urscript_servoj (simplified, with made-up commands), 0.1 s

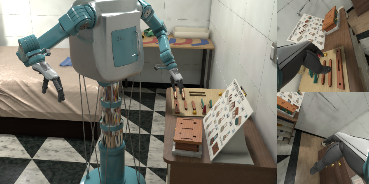R joints -44 32 72 123 77 -83 -22, 189 -540 333, 0 1 -100, 100 -1 -1, 96, tips 15 -12 123, 21 106 124, 4 106 125. L joints -24 60 -28 123 -4 -37 44, 281 292 120, 11 10 -99, -92 38 -7, 29, tips 15 -16 125, 15 -77 125, 7 -43 74. Torso joints 491. Base. Camera 1206 -1256 832, -58 73 -38, 78 63 1
right: servoj([-0.7642, 0.5648, 1.2634, 2.1533, 1.3434, -1.4437, -0.3794])
right: rq_move(0)
right: set_thumb([0.015, -0.012, 0.123])
right: set_index([0.021, 0.106, 0.124])
right: set_middle([0.004, 0.106, 0.125])
left: servoj([-0.4112, 1.0473, -0.4824, 2.1507, -0.0677, -0.6532, 0.7742])
left: rq_move(177)
left: set_thumb([0.015, -0.016, 0.125])
left: set_index([0.015, -0.077, 0.125])
left: set_middle([0.007, -0.043, 0.074])
set_torso([0.491])
set_base([0.000, 0.000, 0.0000])

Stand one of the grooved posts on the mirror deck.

right: servoj([-0.7644, 0.5653, 1.2628, 2.1535, 1.3425, -1.4435, -0.3787])
left: servoj([-0.6714, 1.1131, -0.2642, 2.1331, -0.1415, -0.5573, 0.9680])
left: set_index([0.015, -0.078, 0.125])
left: set_middle([0.007, -0.043, 0.075])
set_base([0.000, 0.000, -0.0001])
